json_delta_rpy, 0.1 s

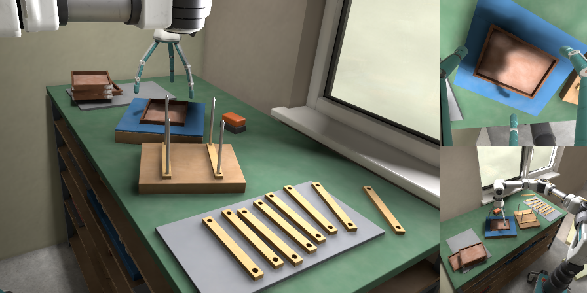R 649 -168 929, 0 0 -100, -90 -44 0, 175, tips 0 -95 200, 82 47 200, -82 47 200. Base. Camera -258 -841 1290, 80 41 -44, 49 -87 8

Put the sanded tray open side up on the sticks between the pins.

{"arm": {"position": {"x": 0.6, "y": 0.5, "z": -1.0}, "rotation": {"roll": 0.1, "pitch": 0.3, "yaw": 0.4}}}
